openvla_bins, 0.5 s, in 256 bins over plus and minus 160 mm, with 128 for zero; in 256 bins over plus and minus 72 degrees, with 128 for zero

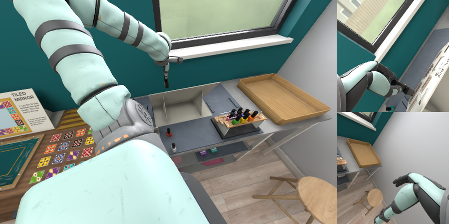R 513 69 57, 6 64 76, 86 -42 29, 81, tips 13 -10 103, 18 89 104, 3 90 105. L -12 -195 599, 4 64 77, 0 77 -64, 12, tips 14 -27 105, 18 -51 106, 4 -51 106. Base. Head 60 48. Camera 674, -6 -64 -76

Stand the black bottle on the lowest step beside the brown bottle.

128 128 128 128 128 128 255 128 128 128 128 128 128 128 128 128 211 138 92 131 160 167 0 128 128 128 128 128 128 128 128 128 128 128 128 128 128
